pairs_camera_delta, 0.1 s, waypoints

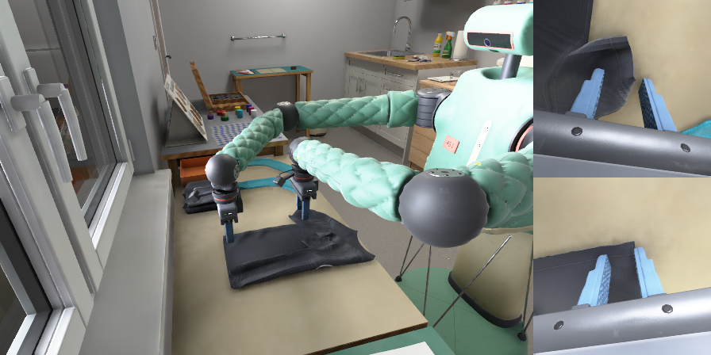R -109 167 936, 3 90 44, -23 -42 88, 29. L 116 110 1031, 4 90 44, -24 -42 87, 42. Base. Camera 577, -4 -89 -45

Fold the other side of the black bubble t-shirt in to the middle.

R: position x=+2 y=+3 z=-1 rotation rx=+0.1 ry=+0.2 rz=-0.5 grip=-10 | L: position x=+0 y=+2 z=+1 rotation rx=-0.2 ry=-0.1 rz=+0.3 grip=-14 | base forward=+0 left=+1 turn_left=+0.0
